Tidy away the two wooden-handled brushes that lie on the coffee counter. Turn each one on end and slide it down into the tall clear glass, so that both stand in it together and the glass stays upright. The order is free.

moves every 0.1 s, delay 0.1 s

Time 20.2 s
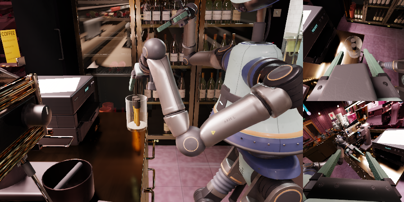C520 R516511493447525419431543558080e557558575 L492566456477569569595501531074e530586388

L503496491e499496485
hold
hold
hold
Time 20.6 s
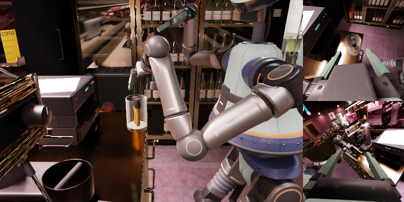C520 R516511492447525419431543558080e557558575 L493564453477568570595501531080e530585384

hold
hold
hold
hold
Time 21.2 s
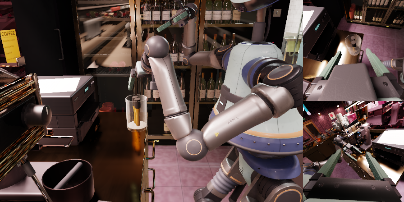C520 R516511492447525419431543558080e557558575 L493564453477568570595501531080e530585384

done
